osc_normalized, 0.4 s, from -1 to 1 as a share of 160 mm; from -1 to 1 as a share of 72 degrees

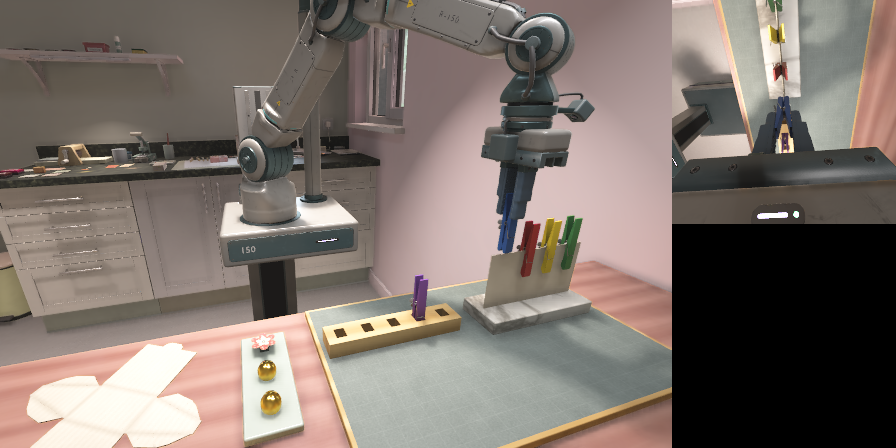R 534 339 214, 0 0 -100, 100 1 0, 17. Base. Camera 925 -54 363, -91 25 -33, 27 96 -1

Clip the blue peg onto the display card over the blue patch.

[-0.001, -0.003, -0.184, 0.000, 0.000, 0.000, 0.72, 0.000, 0.000, 0.000]
